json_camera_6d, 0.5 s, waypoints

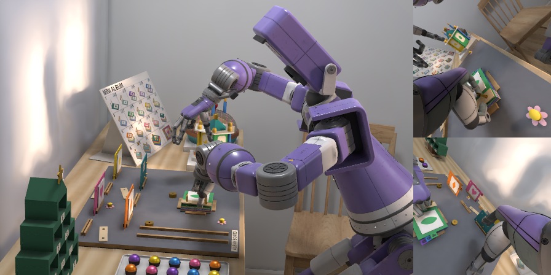R -43 6 2048, -5 96 29, -93 6 -37, 96, tips 15 -12 123, 23 102 125, 6 107 125, -10 40 66. L -20 199 1879, -29 91 30, -10 28 -95, 9, tips 18 -30 107, 18 -63 108, 6 -45 64, -10 -43 56. Base. Camera 763, 6 -96 -28
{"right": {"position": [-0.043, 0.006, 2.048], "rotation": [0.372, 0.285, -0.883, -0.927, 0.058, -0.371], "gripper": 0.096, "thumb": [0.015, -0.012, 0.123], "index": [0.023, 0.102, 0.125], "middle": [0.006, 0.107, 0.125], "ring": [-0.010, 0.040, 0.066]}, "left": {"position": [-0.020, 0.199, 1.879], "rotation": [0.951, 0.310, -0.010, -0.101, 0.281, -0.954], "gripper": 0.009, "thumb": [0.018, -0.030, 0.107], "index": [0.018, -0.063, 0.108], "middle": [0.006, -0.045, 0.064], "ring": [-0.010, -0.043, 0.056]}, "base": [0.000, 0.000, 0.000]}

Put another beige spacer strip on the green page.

{"right": {"position": [-0.043, 0.006, 2.048], "rotation": [0.372, 0.285, -0.883, -0.927, 0.058, -0.371], "gripper": 0.096, "thumb": [0.015, -0.012, 0.123], "index": [0.023, 0.106, 0.124], "middle": [0.006, 0.107, 0.125], "ring": [-0.010, 0.040, 0.066]}, "left": {"position": [-0.020, 0.190, 1.876], "rotation": [0.951, 0.309, -0.006, -0.097, 0.282, -0.954], "gripper": 0.014, "thumb": [0.017, -0.026, 0.107], "index": [0.018, -0.067, 0.108], "middle": [0.006, -0.045, 0.066], "ring": [-0.010, -0.042, 0.058]}, "base": [0.000, 0.000, 0.000]}
